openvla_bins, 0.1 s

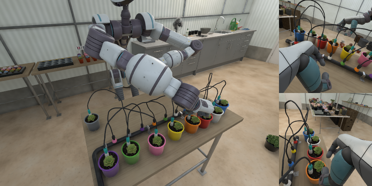R 306 114 682, 5 54 84, 100 -1 -5, 19, tips 24 31 133, 25 86 135, 9 54 92. L 165 -3 947, -30 94 -14, -89 -22 39, 12, tips 24 -36 133, 26 -81 135, 8 -54 92. Base. Camera 637, -3 -84 -54

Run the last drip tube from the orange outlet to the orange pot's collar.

126 113 118 135 126 127 41 128 128 128 128 128 128 128 128 128 128 128 128 128 128 128 27 128 128 128 128 128 128 128 128 128 128 128 128
